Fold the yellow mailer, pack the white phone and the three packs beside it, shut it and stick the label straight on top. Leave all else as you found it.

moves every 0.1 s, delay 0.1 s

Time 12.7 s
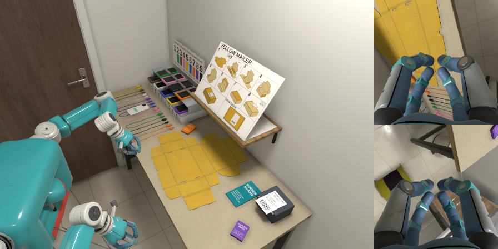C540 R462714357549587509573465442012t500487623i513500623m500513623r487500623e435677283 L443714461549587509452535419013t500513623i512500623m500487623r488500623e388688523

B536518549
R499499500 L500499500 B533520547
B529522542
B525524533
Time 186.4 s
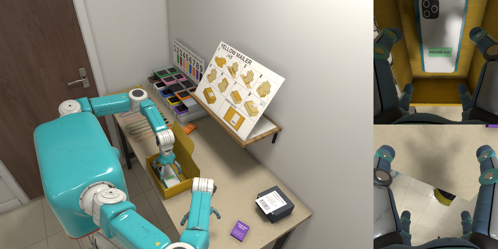C540 R515728374500600500519500402126t500428623i572500623m500572623r427500623e498658305 L475737446501600501531499595112t500563623i563500623m500437623r437500623e439677510

L468489536508513497500
L466496548510517496500
L465497551511518495500
L466498552511518495500
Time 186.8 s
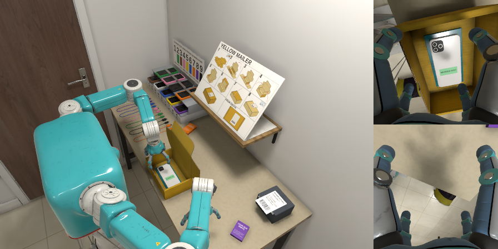C540 R515728374500600500519500402126t500428623i572500623m500572623r427500623e498658305 L462734465509599514551484585112t500563623i563500623m500437623r437500623e429671525

L467498552511518495500
L471498553511518496500e458485535
L478497553511517497500e457485529
L486497556513517497500e454487527
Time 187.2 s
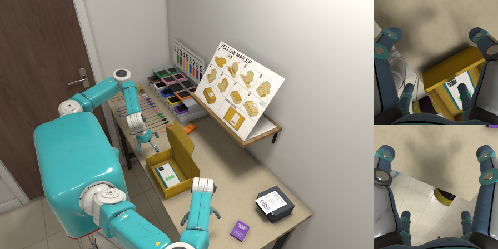C540 R515728374500600500519500402126t500428623i572500623m500572623r427500623e498658305 L451733488521594525569467564112t500563623i563500623m500437623r437500623e411665540

L494498557513517497500e454490522
L505499555513516498500
L516500551514516499500
L528504544515516500500
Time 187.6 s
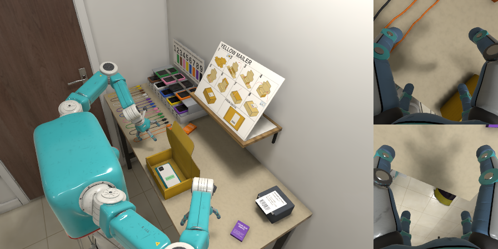C540 R515728374500600500519500402126t500428623i572500623m500572623r427500623e498658305 L453733512532587537581455538112t500563623i563500623m500437623r437500623e394662548

L537508538516515500500e507503498
L545511533516515500500e518506494
L550511529516515500500e525509491
L551512527515513500500e526510490
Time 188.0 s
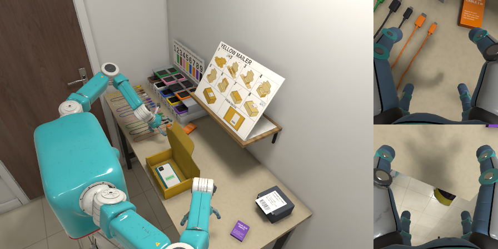C540 R515728374500600500519500402126t500428623i572500623m500572623r427500623e498658305 L472737528540577549586450508112t500563623i563500623m500437623r437500623e400664546

L550513527512511500500e527512488
L546514524507507500500
L541512521503504499500
L524508512
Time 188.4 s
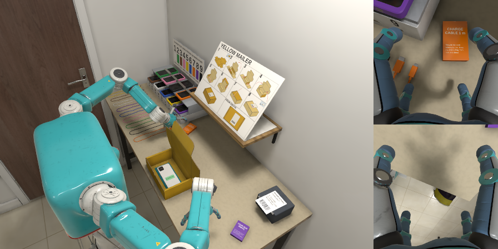C540 R515728374500600500519500402126t500428623i572500623m500572623r427500623e498658305 L492743539546571553587451492112t500563623i563500623m500437623r437500623e410670541

L508501503500500499500
hold
hold
hold
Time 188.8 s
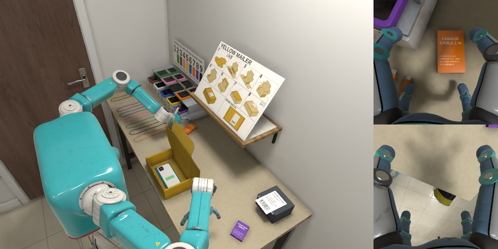C540 R515728374500600500519500402126t500428623i572500623m500572623r427500623e498658305 L494744540546571553586450492112t500563623i563500623m500437623r437500623e411671541

hold
L511501505
L523503510
L528505511
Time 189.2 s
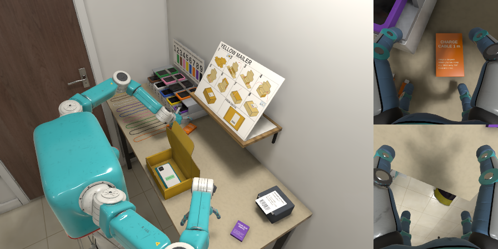C540 R515728374500600500519500402126t500428623i572500623m500572623r427500623e498658305 L499745542546571553586450492112t500563623i563500623m500437623r437500623e414673539

L527505511
L523505511
L519506509
L514509507
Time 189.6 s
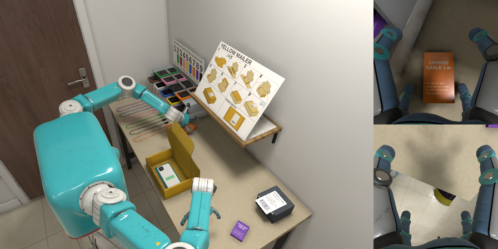C540 R515728374500600500519500402126t500428623i572500623m500572623r427500623e498658305 L509748546546571553587451492112t500563623i563500623m500437623r437500623e420678534

L507510505e507506493
L502506503e502503497
Le501503499
L499504501
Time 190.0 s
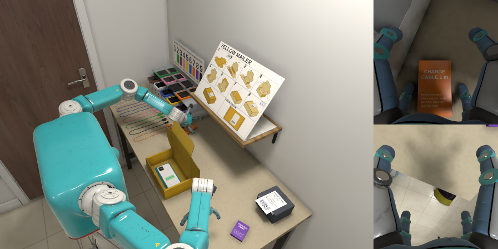C540 R515728374500600500519500402126t500428623i572500623m500572623r427500623e498658305 L511750547546571553587451492112t500563623i563500623m500438623r438500623e422679532

hold
Lt500496500i496500500m500504500r504500500
L498505500t500488500i488500500m500512500r512500500
L498506499i488500500m500513500r512500500
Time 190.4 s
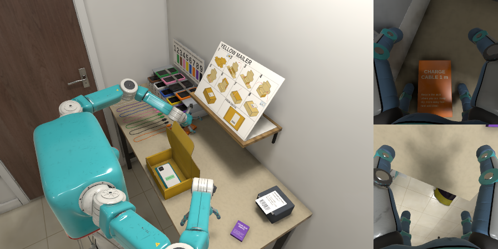C540 R515728374500600500519500402126t500428623i572500623m500572623r427500623e498658305 L511750547545571553587451492105t500558623i559500623m500440623r441500623e422679532

L498506498t500491500i488500500m500513500r512500500
L498505498i488500500m500513500r512500500
L496504498t500497500i488500500m500513500r512500500
L497504498t500495500i489500500m500503501r507500501
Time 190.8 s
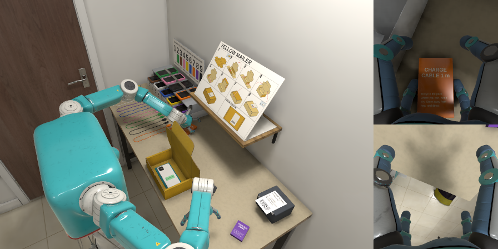C540 R515728374500600500519500402126t500428623i572500623m500572623r427500623e498658305 L510752547546571553586450492081t500549623i544500623m500455623r454500623e422680532

L497503498t500493500i495500500m500499500r499500500
Lt500491500i496500500
Lt500497500i499500500m500501500r501500500
Lt500496499i489500498m500512499r512500499
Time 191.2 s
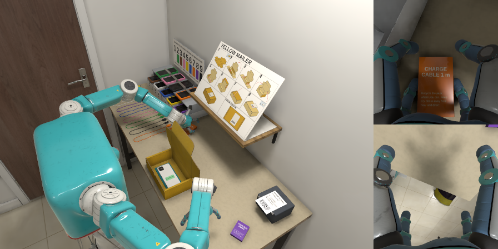C540 R515728374500600500519500402126t500428623i572500623m500572623r427500623e498658305 L510752547546571553586450492073t500541623i538500623m500455623r455500623e422680532

Lt500488497i476500493m500526495r526500495
L498503499t500478493i466500485m500538487r538500487
Lt500479494i471500486m500540486r540500486
Lt500506503i518500506m500507501r507500501
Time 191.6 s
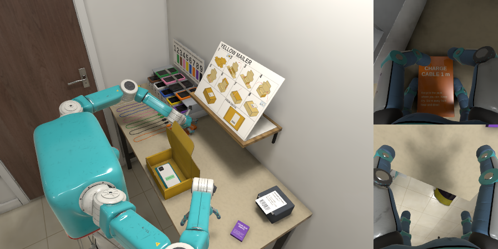C540 R515728374500600500519500402126t500428623i572500623m500572623r427500623e498658305 L510753546546571553586450492052t500523618i509500612m500457622r457500623e422680532

L498499499i528500511m500508501r508500501
L496490499m500509500r510500500
L491480497t500506501m500512500r512500500
L476478492m500514499r514500499
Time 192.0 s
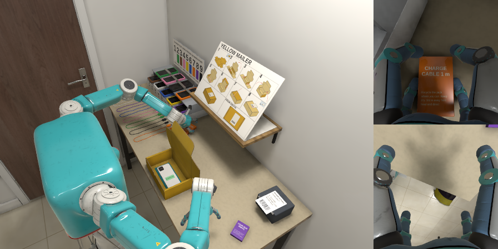C540 R515728374500600500519500402126t500428623i572500623m500572623r427500623e498658305 L509749546546571553586450492067t500536623i535500623m500455624r455500624e420677534

L460485485m500515499r515500498
L451490483500501500500m500516498r517500498
Re500500500 L449490481500502501500m500518497r518500497e470483518
L448487478499506504500m500519497r520500496e469478516
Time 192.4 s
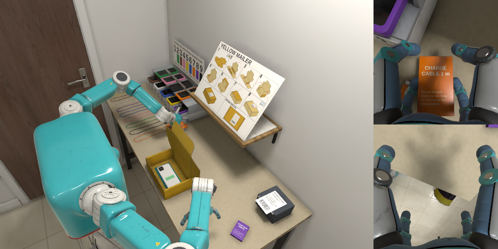C540 R515728374500600500519500402126t500428623i572500623m500572623r427500623e498658305 L490744539547571552586450490068t500537623i536500623m500456624r456500624e408670542

L448483475498511506500m500520496r521500496e467476514
L447478472498517510500m500521496r522500495
L449473469497522512500m500523495r523500495
L451472466496525513500m500524495r524500494
